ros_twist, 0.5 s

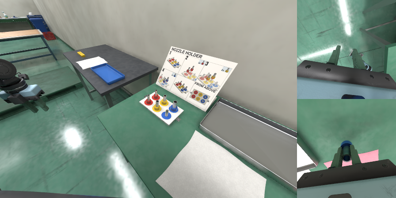R 157 -685 90, -1 -1 -100, -76 -65 1, 22. L 479 543 115, -1 0 -100, 27 -96 0, 35. Base. Head 3 43. Camera 188 4 477, 73 4 -68, 5 -100 0

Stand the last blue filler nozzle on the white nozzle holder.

right_twist: {linear: {x: 0.111, y: 0.164, z: 0.079}, angular: {x: 0.00, y: 0.00, z: 0.03}}
right_gripper: {position: 0.000}
left_twist: {linear: {x: 0.000, y: 0.000, z: 0.000}, angular: {x: 0.00, y: 0.00, z: 0.00}}
left_gripper: {position: 0.035}
cmd_vel: {linear: {x: 0.000, y: 0.000}, angular: {z: 0.000}}
head: {pan: 0.00, tilt: 0.00}
